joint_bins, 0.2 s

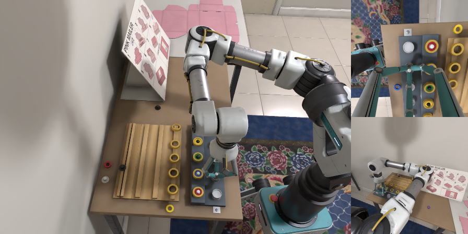R joints 112 31 -88 116 -82 92 -52, 438 -15 42, 0 0 -100, 74 -67 0, 9, tips 0 -11 199, 9 6 199, -9 5 199. Torso joints 163. Camera 651 394 907, -10 -61 -79, -99 14 2

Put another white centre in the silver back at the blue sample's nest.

128 128 128 129 128 128 128 0 128 122 130 135 132 130 121 132 130 128
